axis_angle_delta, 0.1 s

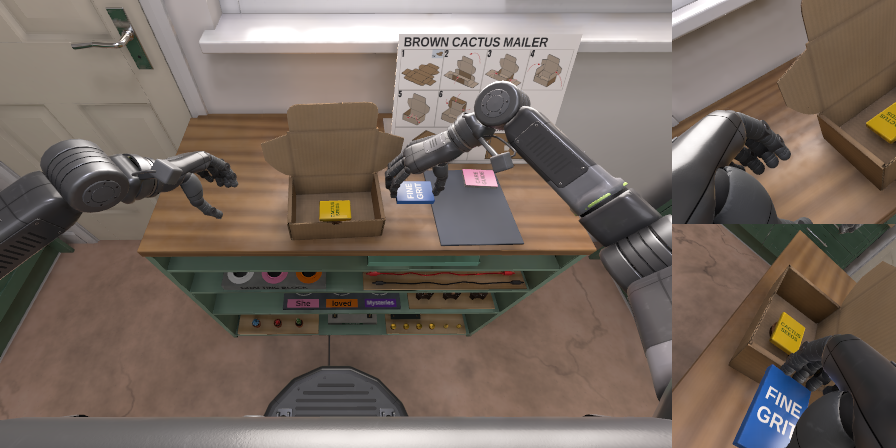R 499 -169 892, 0 0 -100, 0 100 0, 75, tips 16 2 125, 21 91 125, 4 92 125, -13 92 122, -27 88 109. L 442 214 943, 2 -34 -94, -98 19 -9, 56, tips 15 -12 124, 21 -82 125, 4 -83 125, -12 -83 122, -28 -84 109. Base. Head 0 55. Camera 74 0 1401, 55 0 -83, 0 -100 0

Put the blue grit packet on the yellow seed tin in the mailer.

right position: -0.1 6.2 0.2; rotation: -0.01 0.02 1.00 2.5; gripper: 6.0; thumb: 0.0 1.6 0.0; index: 0.0 -1.0 0.0; middle: 0.0 -0.4 0.0; ring: 0.0 -0.2 0.0; little: 0.0 0.1 0.0
left position: 0.0 0.0 0.0; gripper: 5.6; thumb: 0.0 0.1 0.0; index: 0.0 0.0 0.0; middle: 0.0 0.0 0.0; ring: 0.0 0.0 0.0; little: 0.0 0.0 0.0
base: 0.0 0.0 0.0
